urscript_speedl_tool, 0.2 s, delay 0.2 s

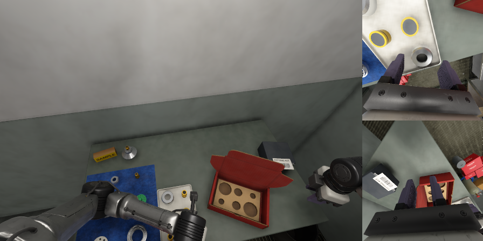R 438 584 185, 0 100 0, -35 0 -94, 30. L 31 704 96, 4 99 12, 94 0 -34, 71. Base. Camera 768, 0 76 65, 100 0 0

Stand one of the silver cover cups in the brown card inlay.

speedl(in_tool([0.000, 0.000, 0.000, 0.00, 0.00, 0.00]), a=5) # right
rq_move(173) # right
speedl(in_tool([-0.009, -0.002, 0.076, 0.00, 0.00, 0.00]), a=5) # left
rq_move(84) # left
set_base([0.000, 0.000, 0.00])
